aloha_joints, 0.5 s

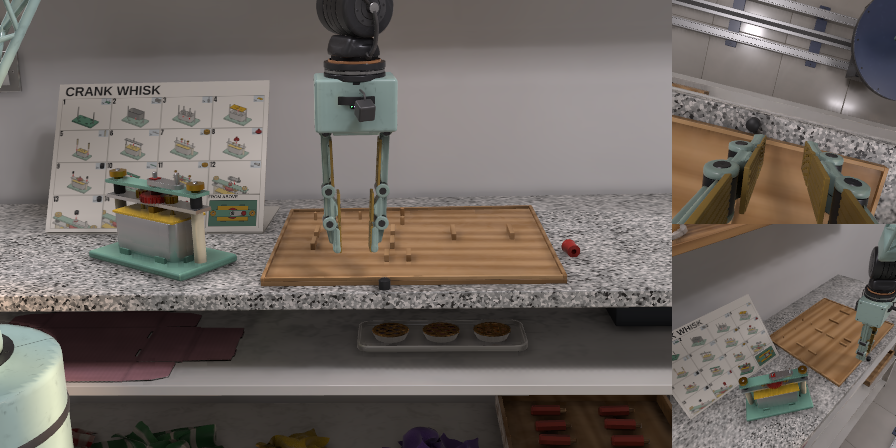R joints 94 25 120 2 35 118, -11 -614 84, 2 2 -100, 55 83 2, 42. Torso joints 49. Base. Camera -1131 209 492, 79 -55 -27, -58 -81 -3
[1.648, 0.443, 2.099, 0.031, 0.618, 2.053, 0.24, 0.049, 0.000, 0.000, 0.000]

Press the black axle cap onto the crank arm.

[1.697, 0.497, 2.077, -0.005, 0.566, 2.145, 0.24, 0.049, 0.000, 0.000, 0.000]
